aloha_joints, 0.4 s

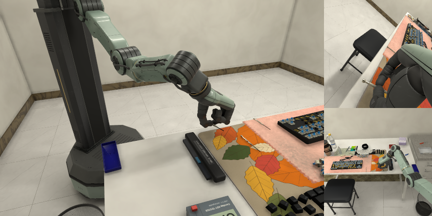R joints 25 59 47 36 -95 -69, 783 -193 30, 0 0 -100, 63 78 0, 0, tips 22 48 128, 25 66 130, 8 54 76, -14 52 67. Torso joints 412. Camera 935 -766 432, -45 74 -49, 86 50 -4
[0.440, 1.035, 0.813, 0.630, -1.651, -1.212, 0.00, 0.022, 0.048, 0.128, 0.025, 0.066, 0.130, 0.008, 0.054, 0.076, -0.014, 0.052, 0.067, 0.412]

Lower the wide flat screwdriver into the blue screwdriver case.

[0.477, 1.016, 0.920, 0.642, -1.739, -1.182, 0.00, 0.023, 0.051, 0.126, 0.025, 0.061, 0.128, 0.008, 0.054, 0.075, -0.014, 0.052, 0.067, 0.412]
